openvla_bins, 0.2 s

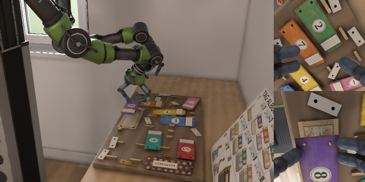R -11 47 1228, -2 91 41, 98 10 -17, 45, tips 0 -31 129, 12 31 131, -12 31 131. L 69 -71 1357, -2 93 37, 80 -21 56, 50, tips 0 35 131, 12 -33 132, -12 -33 132. Base. Camera 583, 1 -93 -37

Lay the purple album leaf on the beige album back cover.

128 132 130 128 128 128 60 128 128 128 128 128 128 128 128 128 128 128 128 128 128 128 102 128 128 128 128 128 128 128 128 128 128 128 128
